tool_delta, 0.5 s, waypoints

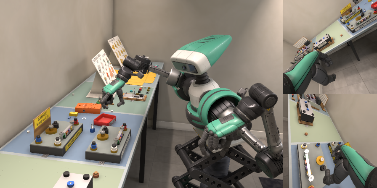R -109 482 1182, 0 100 0, -81 0 -59, 29, tips 16 16 107, 16 77 108, 6 44 74, -10 40 66, -21 39 59. L 247 437 754, -1 100 0, 100 1 1, 32, tips 15 -23 124, 24 -70 126, 6 -70 125, -10 -41 66, -21 -39 60. Base. Camera 663, 2 33 95, 100 -5 0

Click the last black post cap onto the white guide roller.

R485490508501500500501t500500500m500500499r500500500l500500500 L499500501500500500499t500500500i500500500m500500500r500500500l501500499
